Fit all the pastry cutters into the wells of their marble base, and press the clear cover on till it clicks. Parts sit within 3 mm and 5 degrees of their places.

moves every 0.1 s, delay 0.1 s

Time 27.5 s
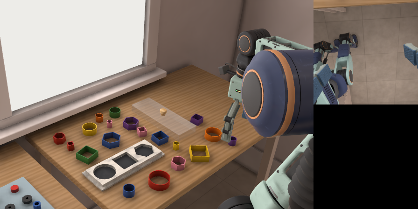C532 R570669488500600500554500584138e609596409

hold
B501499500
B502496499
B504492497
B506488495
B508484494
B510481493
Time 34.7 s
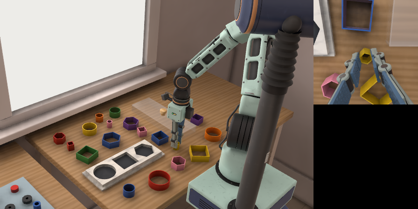C532 R535735558500600500551500586023e591600540

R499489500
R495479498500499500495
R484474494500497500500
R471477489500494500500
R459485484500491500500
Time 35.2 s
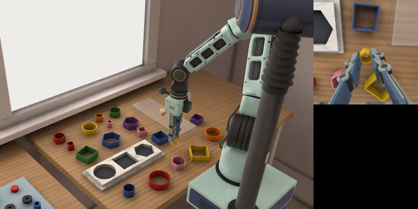C532 R530726556500600500548500588023e592597536

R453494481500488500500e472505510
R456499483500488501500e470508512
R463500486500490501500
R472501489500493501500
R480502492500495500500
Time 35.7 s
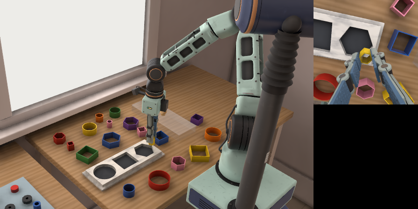C532 R508723548500600500530500595023e578599540

R488502495
R494502498500499501500
R498502499
hold
hold
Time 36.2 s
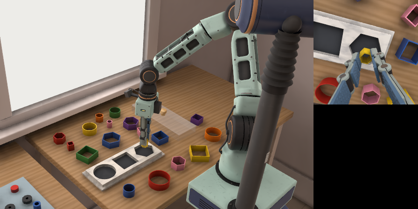C532 R503725546500600500527500596023e573601543

hold
R500501500
R499504500
R499508500500499500500
R500512500
R500514500
R500514500
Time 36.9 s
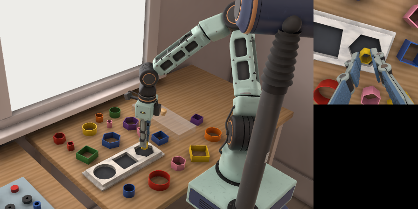C532 R503728546500600500526500596023e572603544

R500511500
R500508500
R500504500
hold
hold
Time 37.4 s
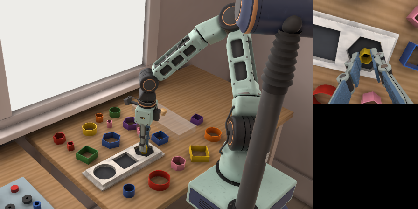C532 R503733546500600500526500596023e570605547

R500500500
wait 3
R500500500500500500510
R500500500500500500507
hold
hold
